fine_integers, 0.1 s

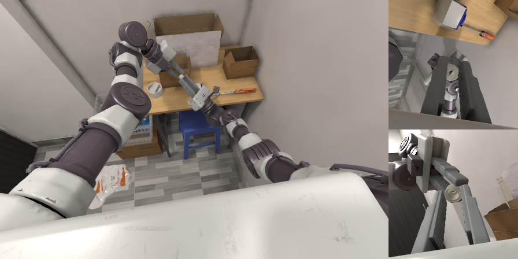R 638 -42 916, 57 58 58, 80 -56 -22, 22. L 651 -41 913, -4 -61 -79, 19 -78 60, 17. Camera 122 -11 1409, 48 -8 -87, -16 -99 0
63829,-4201,91581,-10872,-2969,-18900,2204,65119,-4120,91263,24746,2261,-1346,1701

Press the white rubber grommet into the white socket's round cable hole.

63835,-4255,91563,-10885,-2968,-18917,0,65091,-4081,91294,24749,2248,-1364,0
